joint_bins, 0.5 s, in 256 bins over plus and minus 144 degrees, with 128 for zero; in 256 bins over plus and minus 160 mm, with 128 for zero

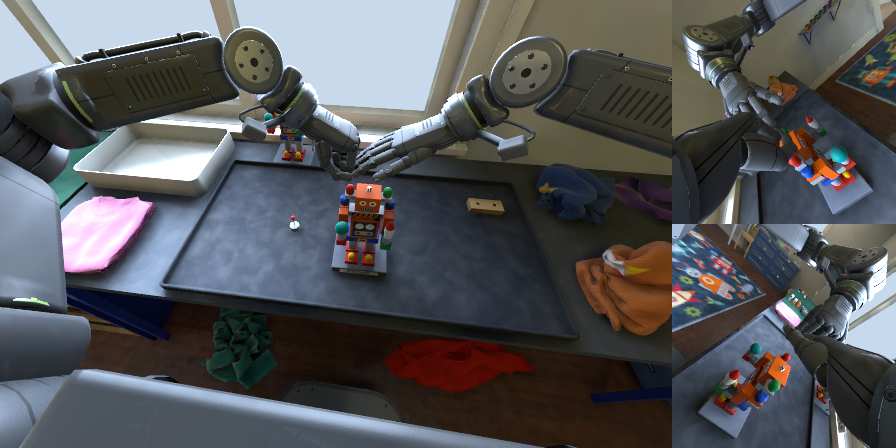R joints 106 44 -96 106 126 -57 -37, 455 -52 263, 0 9 -100, -2 100 9, 20, tips 50 85 63, 22 116 87, 4 120 94, -14 115 88, -34 96 79. L joints 102 45 -91 107 121 -57 -31, 455 47 265, 1 -10 -100, -3 99 -10, 0, tips 29 -54 85, 17 -35 53, 4 -33 53, -8 -31 50, -19 -31 46. Torso joints 612. Base. Camera 128 10 555, 61 9 -79, 14 -99 0

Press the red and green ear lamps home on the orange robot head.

128 128 128 128 128 128 128 0 114 103 146 124 64 102 129 54 101 133 58 102 141 74 109 128 128 128 128 128 128 128 0 128 128 128 128 128 128 128 128 128 128 128 128 128 128 128 128 128 128 128
